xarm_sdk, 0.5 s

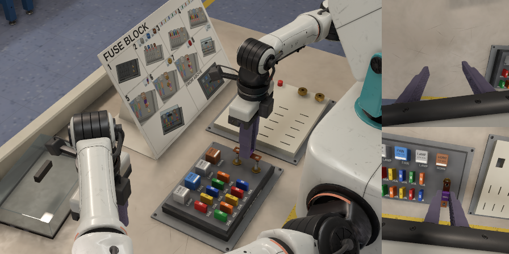R 365 -79 71, 0 0 -100, 13 -99 0, 18. L 391 334 146, 0 -1 -100, 32 -95 0, 80. Base. Camera -100 726 953, 46 -59 -66, -79 -62 0
right.set_servo_cartesian([365.2, -79.4, 71.4, 179.9, 0.1, 7.4])
right.set_gripper_position(118)
left.set_servo_cartesian([391.4, 334.5, 145.8, 179.7, 0.2, 18.5])
left.set_gripper_position(533)
base.move(0.0, 0.0, 0.0)

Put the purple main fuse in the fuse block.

right.set_servo_cartesian([364.7, -79.8, 59.8, 180.0, 0.1, 7.5])
right.set_gripper_position(0)
left.set_servo_cartesian([391.1, 334.4, 145.8, 179.7, 0.2, 18.5])
